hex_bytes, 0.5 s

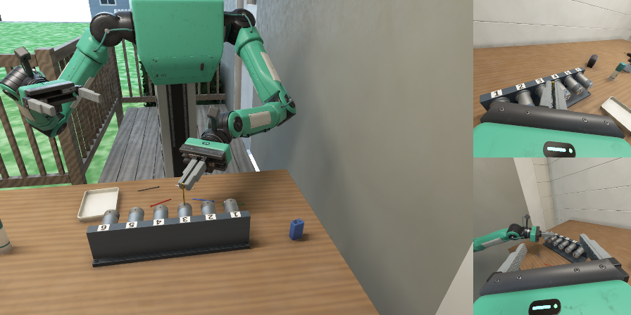R -371 234 685, 87 7 -49, -49 -3 -87, 110. L -101 363 554, -37 29 -88, -92 4 40, 4. Camera 486, 1 47 88, 100 -2 0

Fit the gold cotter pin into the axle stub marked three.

8008008008008008000007C980380A800800800FFF
